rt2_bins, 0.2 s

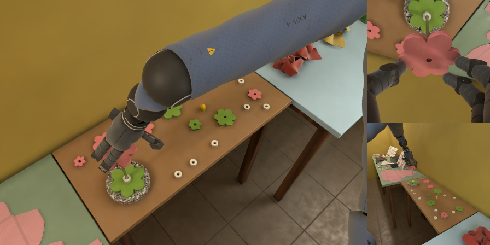R 610 -558 235, 45 -11 -88, 34 94 6, 68, tips 0 -48 177, 15 52 178, -15 35 177. Base. Camera 378 -192 893, 8 -57 -82, -99 -13 0

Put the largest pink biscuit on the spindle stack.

0 128 128 123 128 128 128 165 128 128 128 128 128 128 128 128 128 128 128 128
